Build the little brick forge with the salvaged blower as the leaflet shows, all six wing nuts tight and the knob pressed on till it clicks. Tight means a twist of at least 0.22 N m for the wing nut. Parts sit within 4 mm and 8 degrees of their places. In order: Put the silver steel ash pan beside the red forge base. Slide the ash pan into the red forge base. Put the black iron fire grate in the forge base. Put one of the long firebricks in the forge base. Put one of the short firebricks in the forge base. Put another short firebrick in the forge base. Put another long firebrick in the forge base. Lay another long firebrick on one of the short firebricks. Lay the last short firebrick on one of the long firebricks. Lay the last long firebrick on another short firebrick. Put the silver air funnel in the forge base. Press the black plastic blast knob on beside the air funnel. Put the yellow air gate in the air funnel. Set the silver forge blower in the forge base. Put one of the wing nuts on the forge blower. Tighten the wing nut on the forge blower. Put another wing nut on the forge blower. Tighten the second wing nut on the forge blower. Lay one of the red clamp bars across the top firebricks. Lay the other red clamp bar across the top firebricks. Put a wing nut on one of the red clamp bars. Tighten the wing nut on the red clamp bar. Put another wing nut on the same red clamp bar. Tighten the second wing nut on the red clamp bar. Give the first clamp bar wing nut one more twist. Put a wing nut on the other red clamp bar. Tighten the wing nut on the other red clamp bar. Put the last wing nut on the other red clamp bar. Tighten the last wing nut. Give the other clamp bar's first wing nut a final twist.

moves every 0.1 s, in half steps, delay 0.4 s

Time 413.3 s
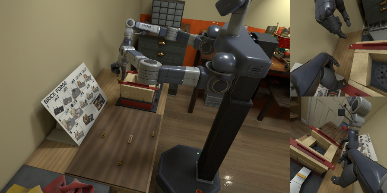C536 R483647553506600499479500402029t515517624i515577626m506544574r490541566l479539560e558607587 L472661519499600494555496416030t516485625i515423626m507457574r490460566l479461559e512597426

L507500485t497501500
L507500484
L505500482t498503500
L503498482t498504499
L499498482
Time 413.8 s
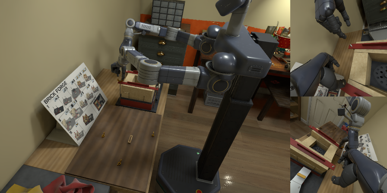C536 R483647553506600498479500402029t515517624i515577626m506544574r490541566l479539560e558607587 L472661518499600494555496416028t515483625i515423626m507457574r490460566l479461559e512597426

L495498484
L493498484t498504500
L489498487
L487500489
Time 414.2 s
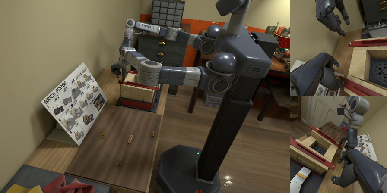C536 R483647553506600498479500402029t515517624i515577626m506544574r490541566l479539560e558607587 L473661516499600494555496416028t515483624i515423626m507457574r490460566l479461559e513597423

L487500491t497502500
L486498495t497500500
L486498499
L486498503t496498500
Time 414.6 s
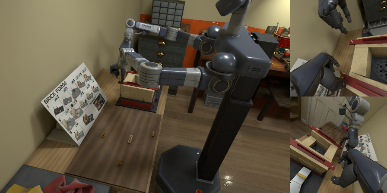C536 R483647553506600499479500402029t515517624i515577626m506544574r490541566l479539560e558607587 L471661513499600494555496416030t516485624i515423626m507457574r490460566l479461559e513597421

L488498507t496497500
L491498509t496495500
L495498510
L497498512t498493500
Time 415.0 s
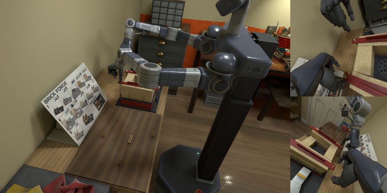C536 R483647553506600499479500402029t515517624i515577626m506544574r490541566l479539560e558607587 L468661513499600494555496416032t516487624i515423626m507457574r490460566l479461559e513598422

L499498512t500493500e499498518
L503500514t501492500
L505498516t502492499
L509498515t503492499
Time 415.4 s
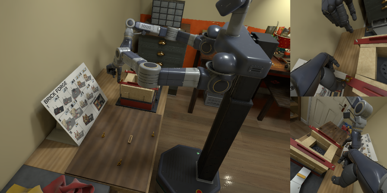C536 R483647553506600499479500402029t515517624i515577626m506544574r490541566l479539560e558607587 L466661515499600494555496416033t513488625i515423626m507457574r490460566l479461559e512599424

L513498513
L517498513t504495500
L519498511t505496500
L520498507
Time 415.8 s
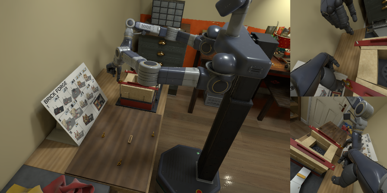C536 R483647553506600499479500402029t515517624i515577626m506544574r490541566l479539560e558607587 L465661517499600494555496416029t511484624i515423626m507457574r490460566l479461559e512599427

L520498503t506499500
L522500501t506501500
L522500497t506503501
L520500493t505505501
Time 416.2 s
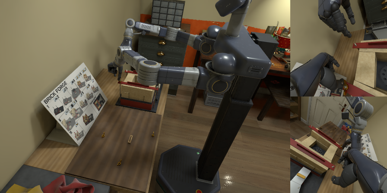C536 R483647553506600499479500402029t515517624i515577626m506544574r490541566l479539560e558607587 L468661519499600494554496416024t512479624i515423626m507457574r490460566l479461559e512599428

L515500489t504506501
L513502487t503507501
L511502483t502508501
L509500481t501508500e501498486
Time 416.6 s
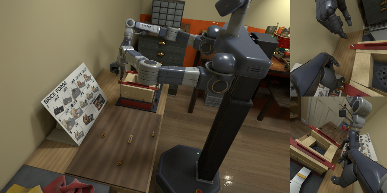C536 R483647553506600499479500402029t515517624i515577626m506544574r490541566l479539560e558607587 L471661519499600494554496416022t516477624i515423626m507457574r490460566l479461559e512598427

L503500482t499508500e501498488
L499500484t497506500e501500490
L495498484t495504500e501504490
L491498485t495503500e500504496
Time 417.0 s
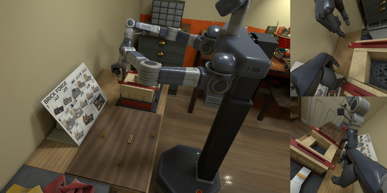C536 R483647553506600498479500402029t515517624i515577626m506544574r490541566l479539560e558607587 L473661517499600494554496416026t519481625i515423626m507457574r490460566l479461559e513597424

L491500487t494502500
L489498489
L487498493t494500500
L488498495
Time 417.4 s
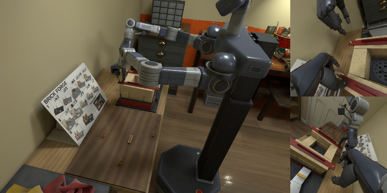C536 R483647553506600499479500402029t515517624i515577626m506544574r490541566l479539560e558607587 L472661514499600494555496416031t519486625i515423626m507457574r490460566l479461559e513597422

Lt495498499
hold
Lt496496499
hold
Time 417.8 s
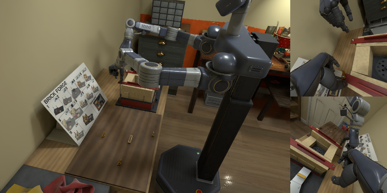C536 R483647553506600499479500402029t515517624i515577626m506544574r490541566l479539560e558607587 L469661513499600494555496416032t516487625i515423626m507457574r490460566l479461559e513597421

Lt497496500
Lt498496500
Lt498495500
Lt499495500
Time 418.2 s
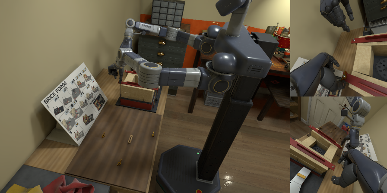C536 R483647553506600499479500402029t515517624i515577626m506544574r490541566l479539560e558607587 L469661512499600494555496416031t514486624i515423626m507457574r490460566l479461559e513598421

hold
hold
hold
L508492495t500496499
